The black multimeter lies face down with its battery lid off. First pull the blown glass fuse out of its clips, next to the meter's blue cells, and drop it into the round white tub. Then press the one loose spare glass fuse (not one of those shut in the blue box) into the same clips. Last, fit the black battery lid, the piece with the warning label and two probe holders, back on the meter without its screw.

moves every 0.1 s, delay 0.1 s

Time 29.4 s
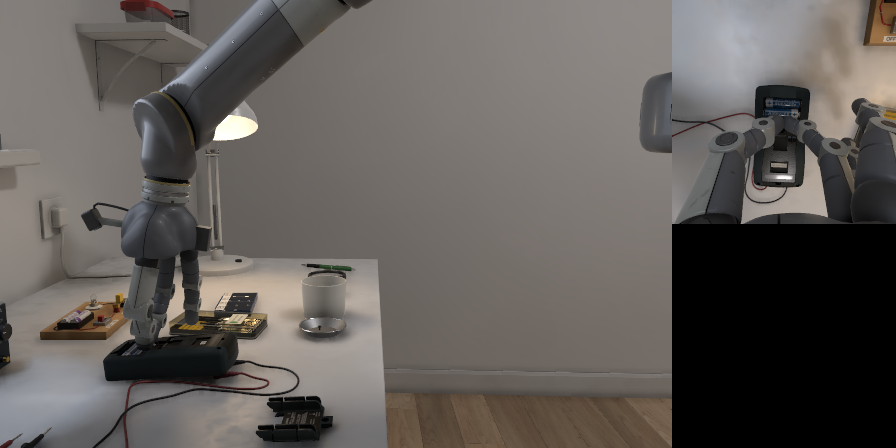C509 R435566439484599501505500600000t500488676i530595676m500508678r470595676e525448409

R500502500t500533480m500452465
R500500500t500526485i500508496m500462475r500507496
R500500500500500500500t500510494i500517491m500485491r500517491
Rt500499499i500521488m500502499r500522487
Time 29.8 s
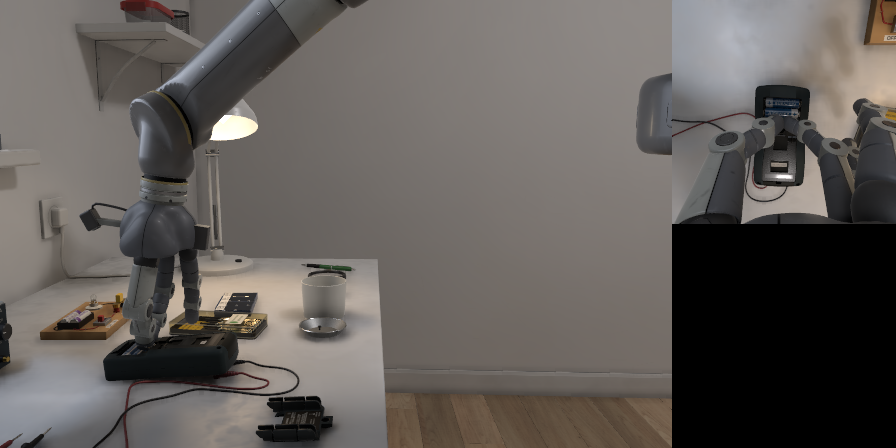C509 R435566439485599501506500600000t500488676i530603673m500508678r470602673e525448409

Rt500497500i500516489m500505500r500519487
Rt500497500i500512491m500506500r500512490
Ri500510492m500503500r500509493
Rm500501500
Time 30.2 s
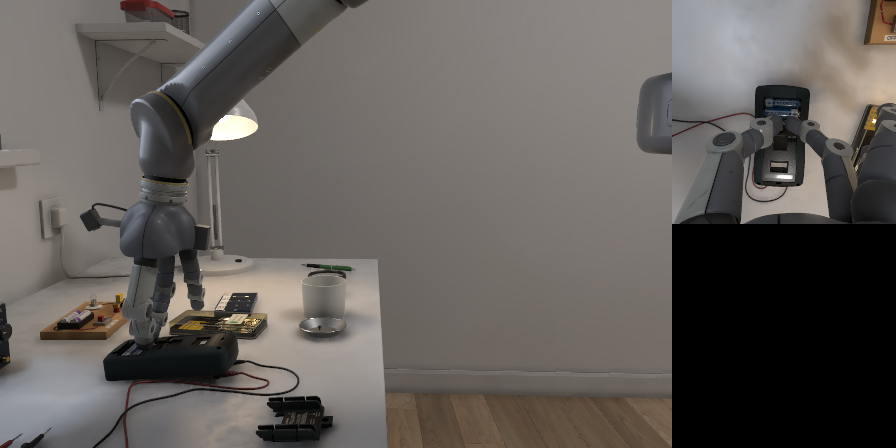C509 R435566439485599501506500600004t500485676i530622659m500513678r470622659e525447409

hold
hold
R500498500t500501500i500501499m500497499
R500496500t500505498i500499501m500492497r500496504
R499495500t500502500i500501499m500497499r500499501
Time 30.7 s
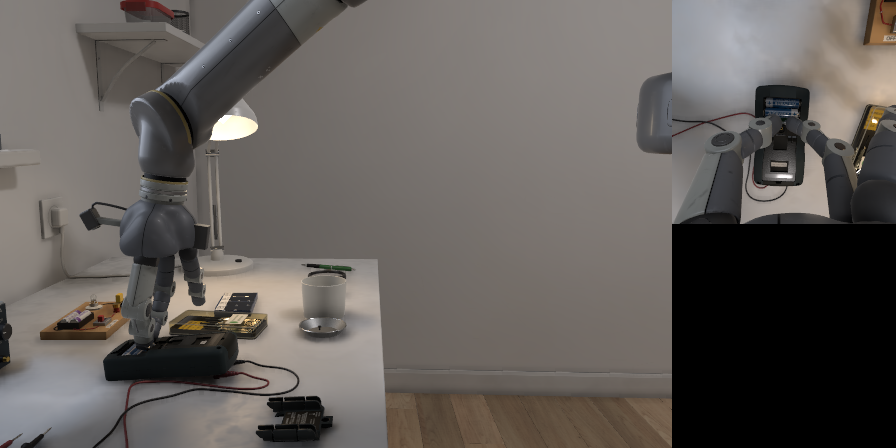C509 R435565439485599501506500600001t500486675i530623659m500510677r470624657e525447409

R500496501t500500501i500502498m500502501r500500499
R501497503503500500500e500500492
R501498504506500500500r500504496
R501500503507499499500i500503497r500505496
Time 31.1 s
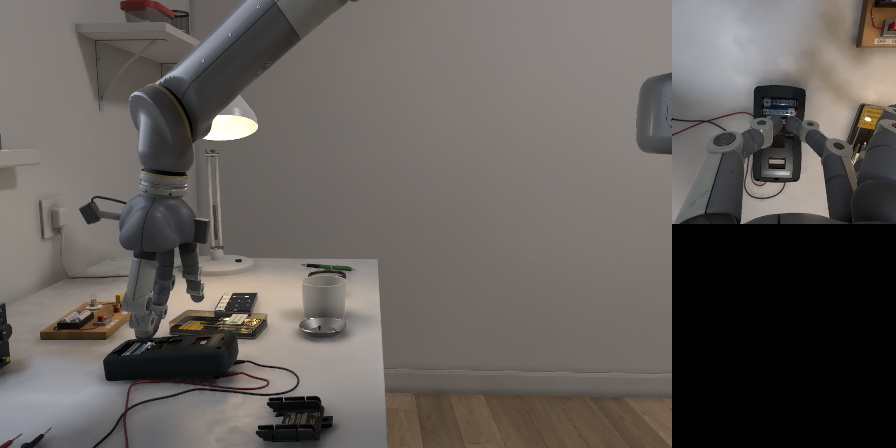C509 R435564440485599505506496600002t500486676i530622659m500511678r470620661e526447406

R501501504506499499500
R501502503504500500500
Rr500501499
R500501500
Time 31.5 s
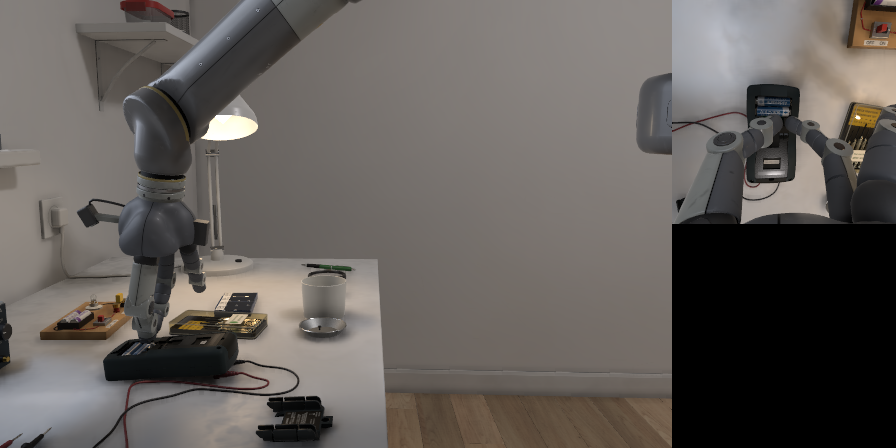C509 R435564441485598511505489599003t500486676i530622659m500512678r470625657e526448403

hold
hold
hold
R500501499
R500503499
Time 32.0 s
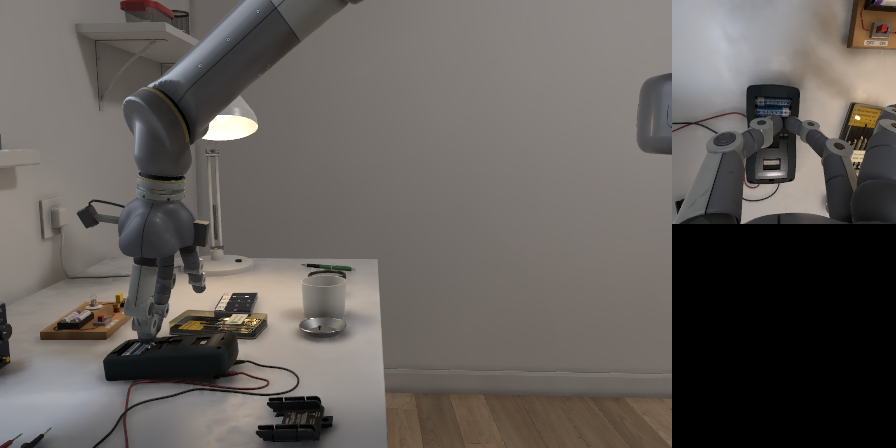C509 R435565441485598511505489599003t500486676i530622659m500512678r470625657e526448403

R500504500
R501506500t500499500
R501507501
R501508501
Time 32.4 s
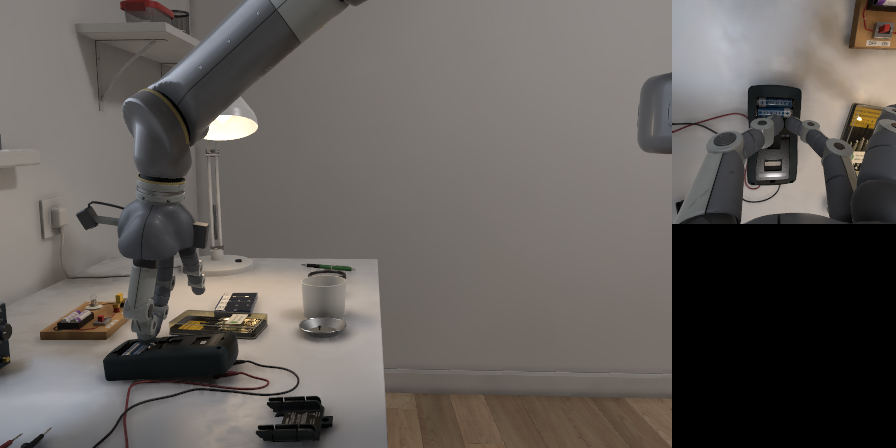C509 R435565441485598511505490599001t500488675i530622659m500512678r470625657e526449403

Rt500497501
hold
Rt500495502
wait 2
R501508501t500494503
R501509501
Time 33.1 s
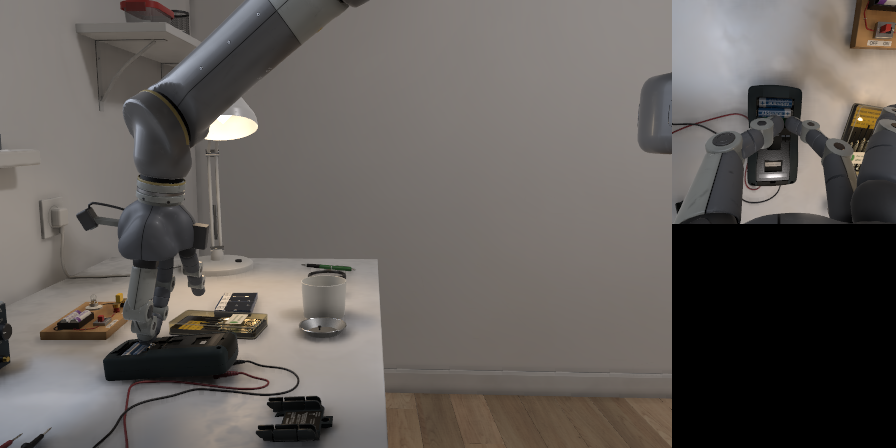C509 R435565441485598511505490599001t500488674i530622659m500512678r470625657e526449403

R502510501
R502511501t500493503
Rt500492504
R501510500
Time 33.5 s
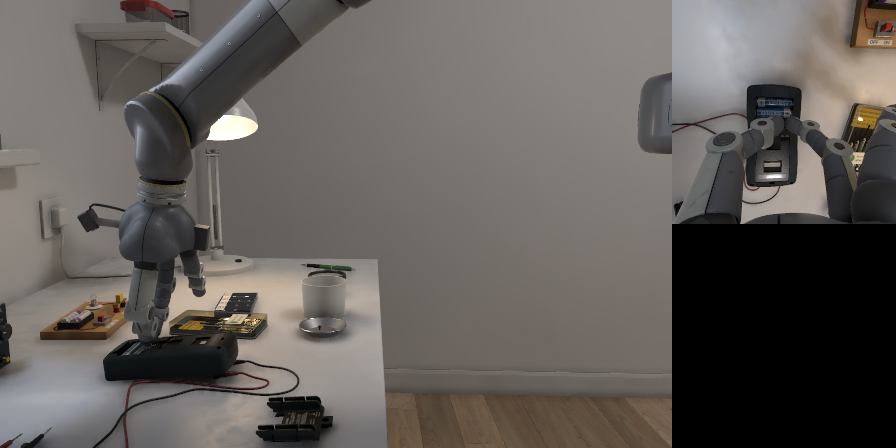C509 R435566441485598511505490599000t500488674i530622659m500512678r470625657e526449403

Rt500491505
Rt500490505
Rt500489505
hold
Rt500488505
Rt500487505
hold
Rt500486505
R501511499
R501512499t500486506
R501513499t500485506
R501515499
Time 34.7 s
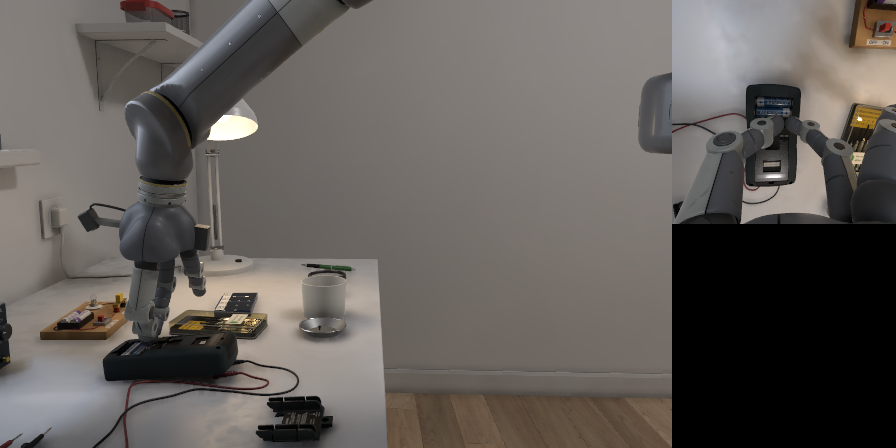C509 R435566441485598511505490599001t500488675i530622659m500512678r470625657e525449403

Rt500484506
hold
Rt500483506
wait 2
R501511499
R500505499t500482506
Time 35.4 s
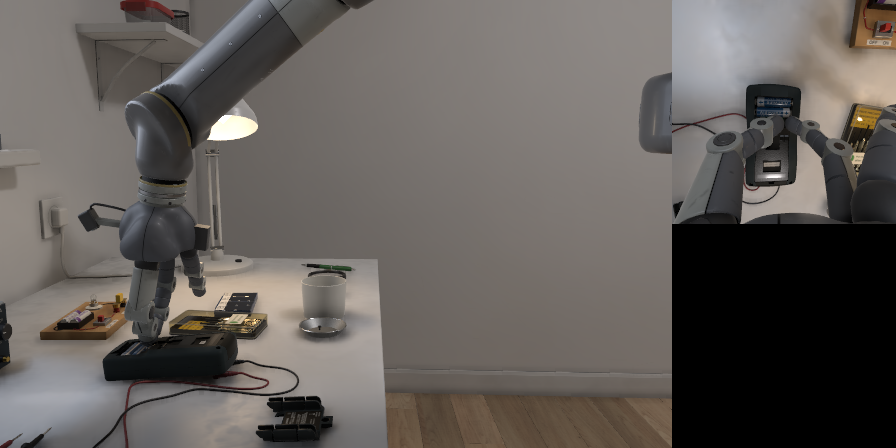C509 R435566441485598511505490599001t500487675i530622659m500512678r470625657e525449404

R500499499
R499494497m500501500
R500490497t500479502m500509500
R501487498500500501500t500477499m500518500
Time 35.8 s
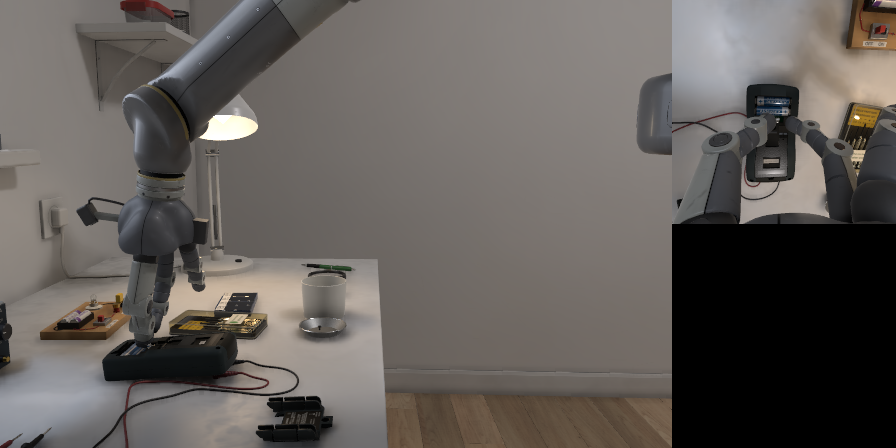C509 R435563441485598511505490599020t500471680i530622659m500514678r470625657e526447403

R504482497t500485496m500524500
R510479493499500502500t500486496m500527500
R516477488499500504500t500484497m500527500
R522476483498500504500t500482499m500523500
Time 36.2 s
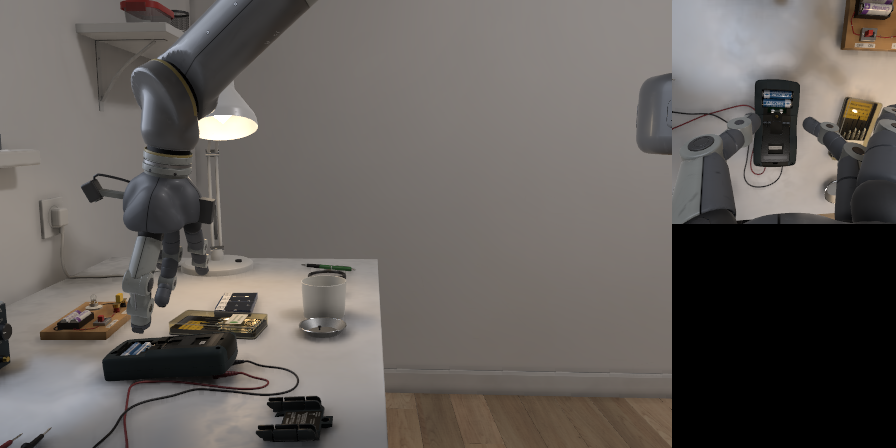C509 R439554438481598510505491599069t500452676i530622659m500544678r470625657e529433399

R527480479498500504500m500515500
R531488476498499504500
R533495475499499504500
R534499475499500504500
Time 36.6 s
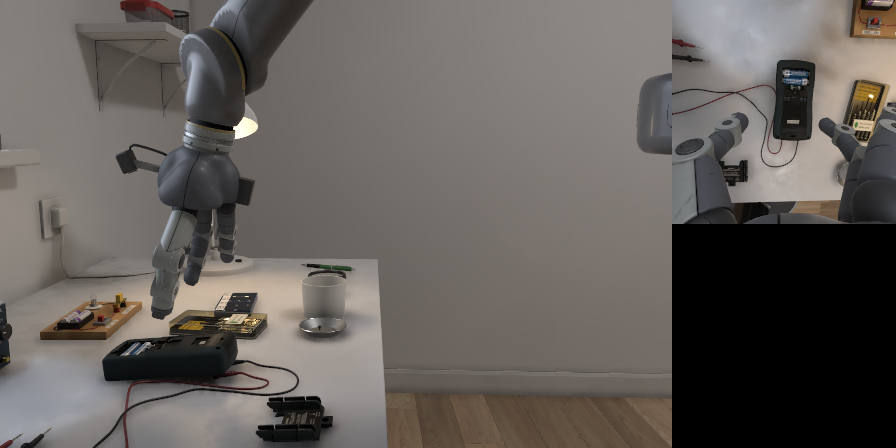C509 R452548427474596507505494600096t500439676i530622659m500559678r470625657e538415394

R534500475498500503500
R533500474498500503500
R533501475498500504500
R534501475498500504500
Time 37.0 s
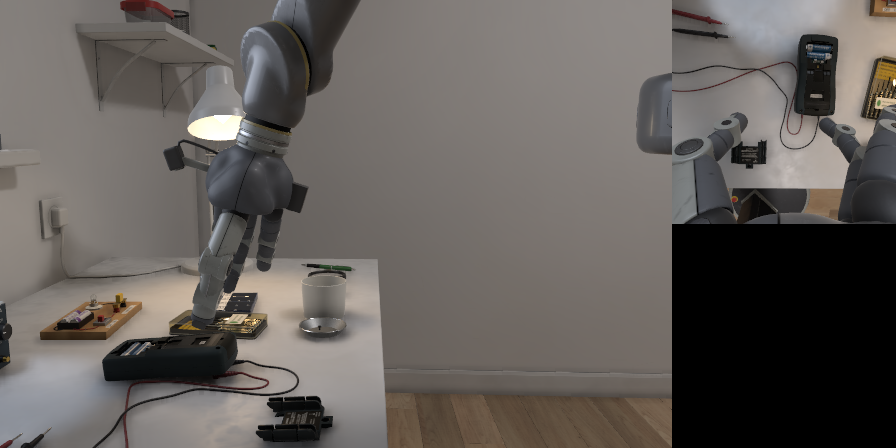C509 R467548416468594505505497600097t500439676i530622659m500559678r470625657e545403395

R533501475498500504500
R533501475499499503500
R531503477499499503500
R528506479498500503500
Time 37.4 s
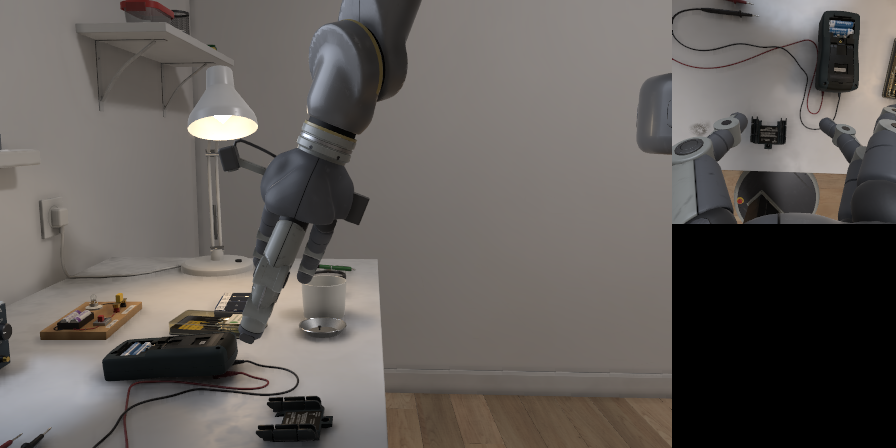C509 R481548405462592503504498600097t500439676i530622659m500559678r470625657e550395405

R519512486498500502500
R509519492
R503523496
R500520499
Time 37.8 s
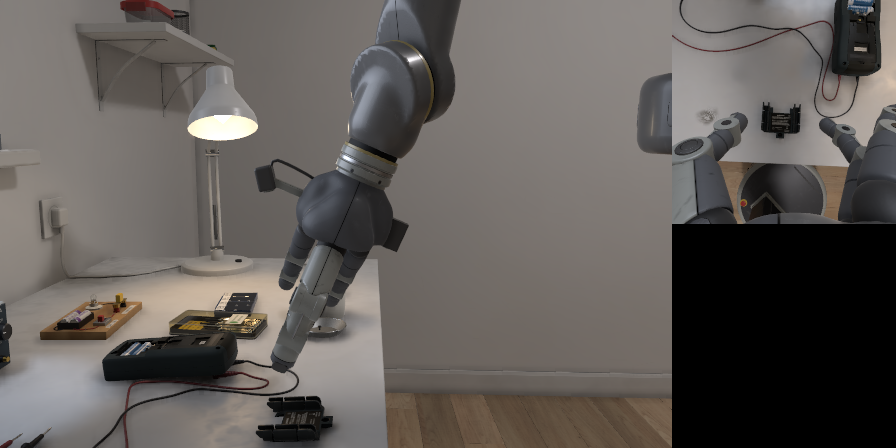C509 R487556400460592502504500600097t500439676i530622659m500559678r470625657e546400415

R501512501
R501505500500500501500e496506510
hold
hold
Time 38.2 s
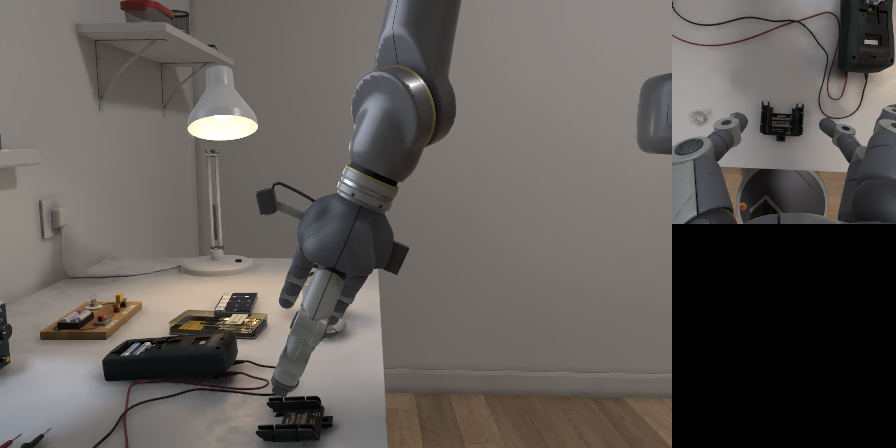C509 R487559400460591502505500600097t500439676i530622659m500559678r470625657e543403418

R500501500t500502500i500502498m500499500
R501510500i500504497
R501519500t500501500
R500521500499501500500i500502498
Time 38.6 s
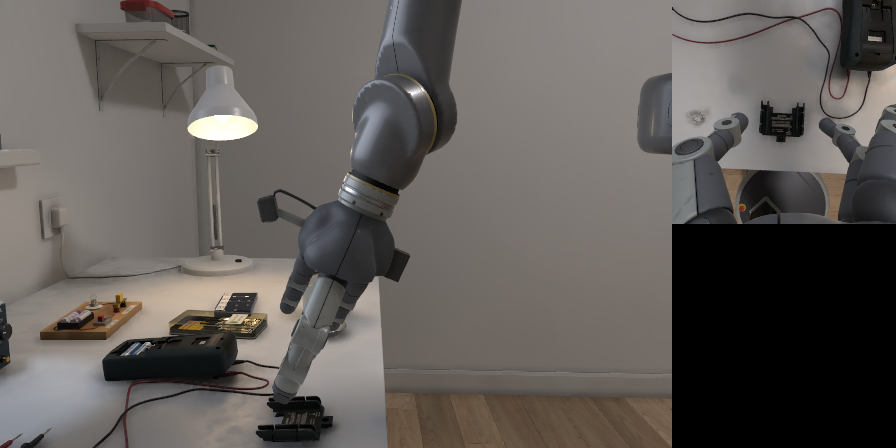C509 R487563400460592502505500600095t500440676i530624658m500558678r470625657e541407420

R500519499
R501517500
R501515500
R500512500
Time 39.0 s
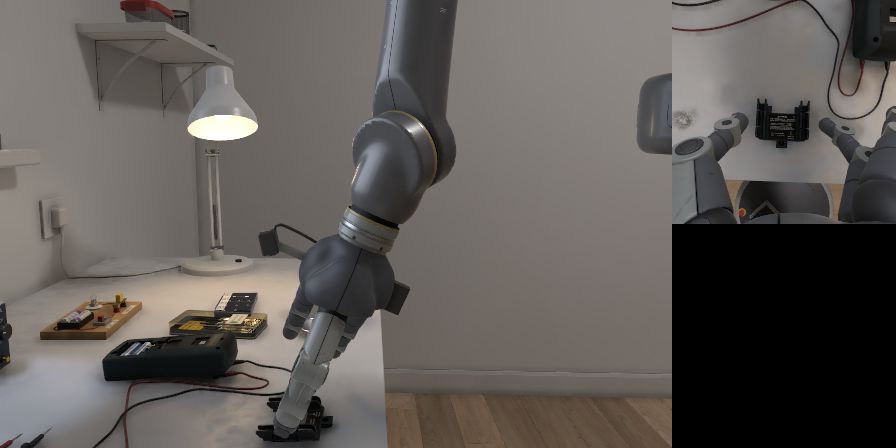C509 R487571400460592502505501600095t500440676i530625657m500558678r470625657e537414423

R500510500
R501506500
hold
hold
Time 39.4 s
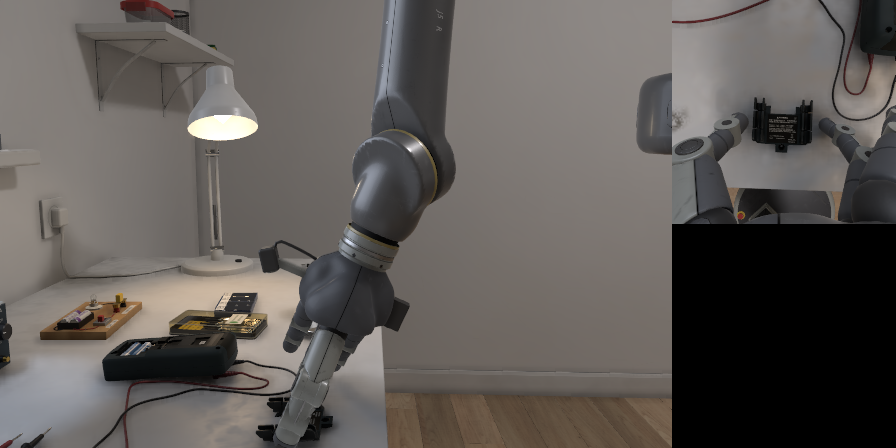C509 R487574400460592501505501600095t500440676i530625657m500558678r470625657e535417424

Rt500503500m500496500
R500500500t500511500m500488500
Rm500488500
Rt500509500m500495500
Rt500499500
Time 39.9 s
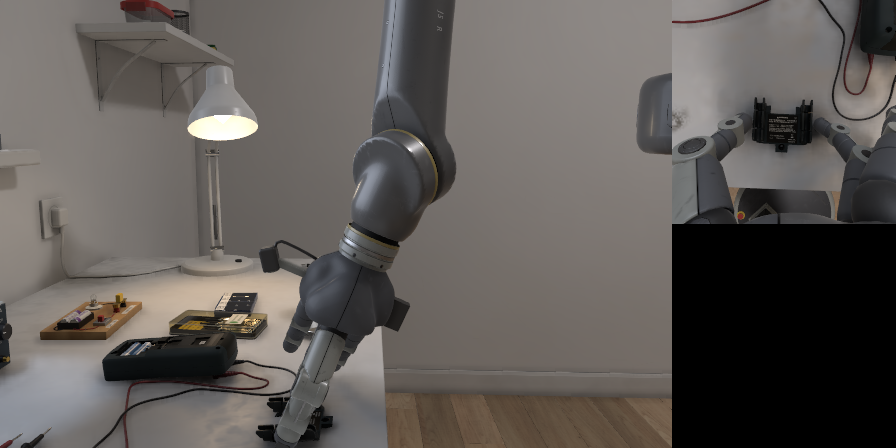C509 R487574400460592501505501600078t500448676i530625657m500549678r470625657e535417424

Rt500506499i500497502m500487498r500498502
Rt500514498i500493506m500474495r500494505
Rt500522496i500493506m500465492r500493506
Ri500492506m500468493r500492506
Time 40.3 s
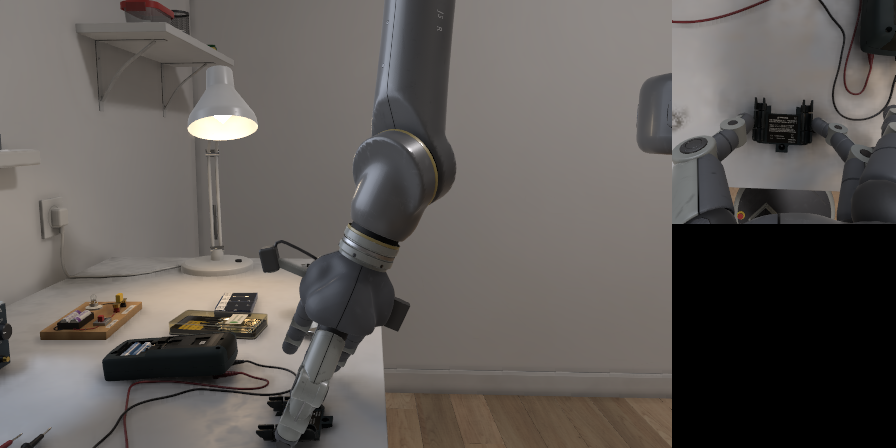C509 R487574400460592501505501600075t500448676i530620661m500546677r470621660e535417424

Rt500524496i500492506m500466492r500492506
Rt500523497i500492506m500467493r500492506
Rt500521497i500492505m500468493r500492505
Ri500492505m500469494r500492505
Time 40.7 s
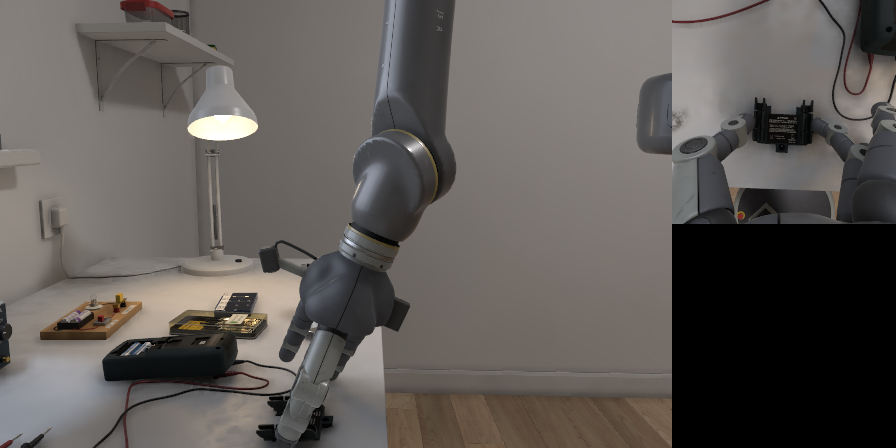C509 R487574400460592501505501600074t500449676i530611668m500546677r470612667e535417424

R500498500t500522497i500492505m500467493r500492505
R499490501t500523496i500492505m500466492r500492505
R497480503i500493504m500465492r500492504
R495471506500500499500i500496502r500496502
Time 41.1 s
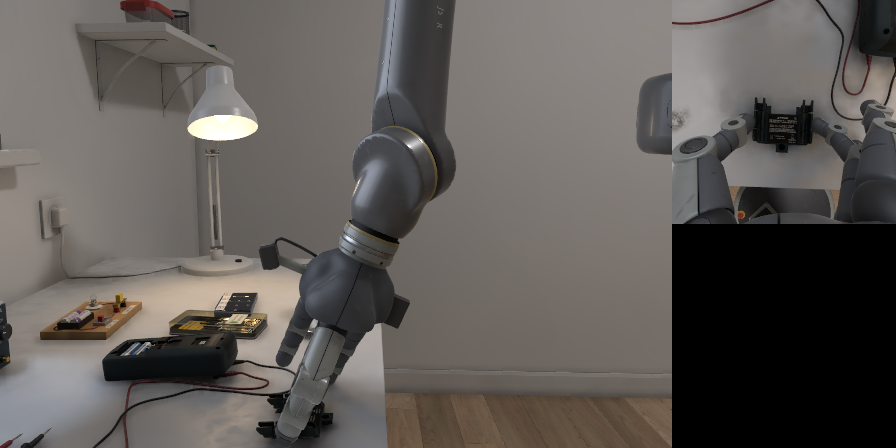C509 R487571401460591502505501600074t500449676i530601674m500546677r470602673e537413423

R491466508r500497501
R484471515i500499500r500496501
R478479522500500499500
R473488527i500498501r500497501
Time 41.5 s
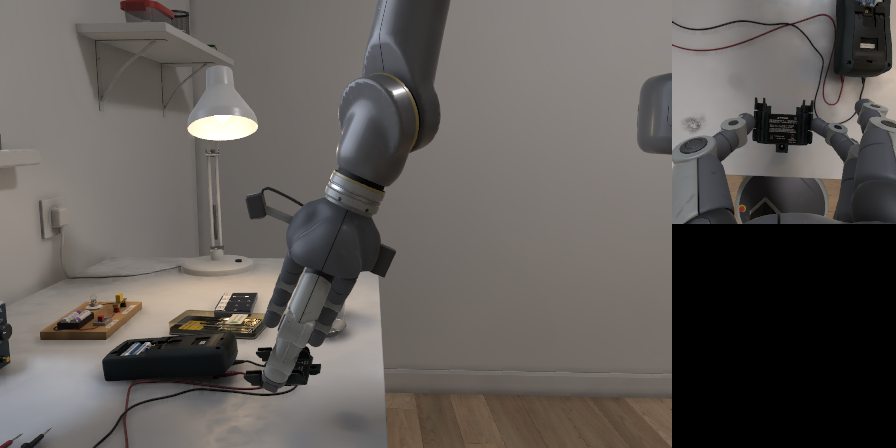C509 R481558406461592501505501600074t500449676i530598675m500546678r470596675e544402418

R471495528500500499500i500497501
R472499527500500499500
R474499525500500499500
R480498520
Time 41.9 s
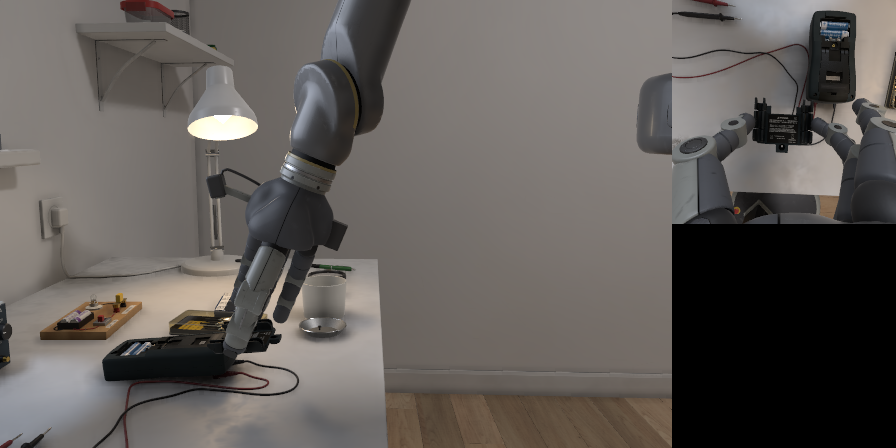C509 R469556418462593501505501600074t500449676i530595676m500546678r470594676e542405415

R486498514500500500500
R492499508
hold
hold
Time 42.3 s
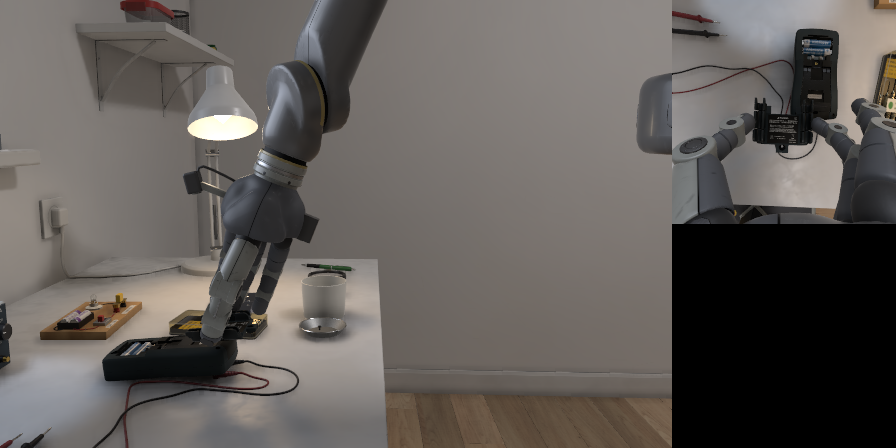C509 R463556423463593501505501600074t500449676i530594676m500547678r470594676e540407414

hold
R493500508
R486501516
R481503521
